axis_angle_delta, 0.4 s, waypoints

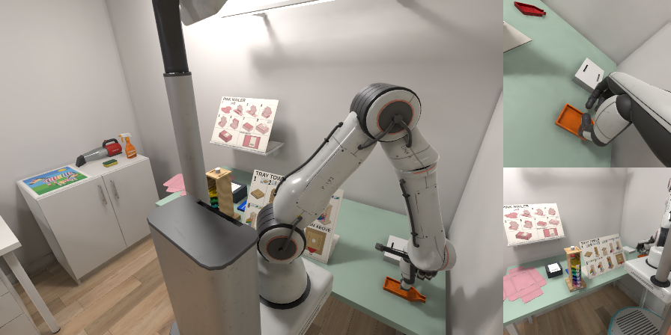R 437 -263 826, 0 0 -100, 100 10 0, 3, tips 24 49 155, 26 84 157, 9 62 105, -14 57 94, -30 55 85. Base. Camera -331 -280 1561, 66 62 -42, 66 -75 -5

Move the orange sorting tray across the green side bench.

position: 0.1 0.0 -2.2; rotation: -0.97 0.00 0.23 0.2; gripper: 0.0; thumb: 0.0 0.4 0.0; index: 0.0 -0.3 0.0; middle: 0.0 0.0 0.0; little: 0.0 0.0 0.0
